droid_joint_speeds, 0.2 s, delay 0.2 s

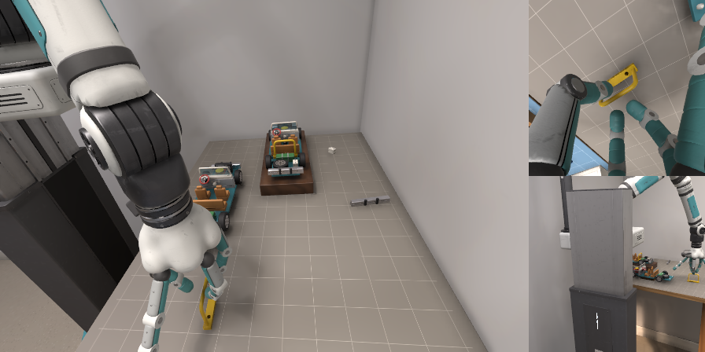R joints 42 50 105 1 26 -43, 435 -336 72, 0 1 -100, 100 0 0, 24, tips 0 -21 147, 112 -36 130, 11 16 146, -12 16 146, -113 -37 129. Torso joints 806. Base. Camera 571 -560 406, -6 84 -55, 99 0 -11

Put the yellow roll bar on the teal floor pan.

[-0.01, 0.10, -0.06, -0.04, -0.03, 0.03, 0.84, 0.000, 0.005, 0.000, 0.000, 0.000, 0.000, 0.000, 0.000, 0.000, 0.000, 0.000, 0.000, 0.000, 0.000, 0.000, 0.000, 0.000, 0.000, 0.00]
